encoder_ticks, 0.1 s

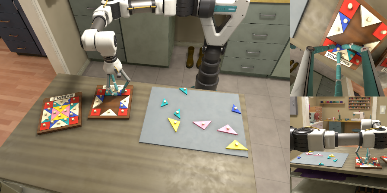R joints 101 79 -92 91 -89 94 -88, 494 -472 34, 0 0 -100, 18 -98 0, 25, tips 0 -20 199, 16 9 199, -16 9 199. Torso joints 288. Base. Camera 1143 -126 758, -65 -21 -73, -23 97 -7
3196,2945,1002,3085,1032,3116,1042,25,0,-20,199,16,9,199,-16,9,199,288,0,0,2048

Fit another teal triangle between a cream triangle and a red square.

3211,2943,1015,3089,1036,3143,1050,37,0,-25,199,21,13,199,-22,12,200,288,0,0,2048
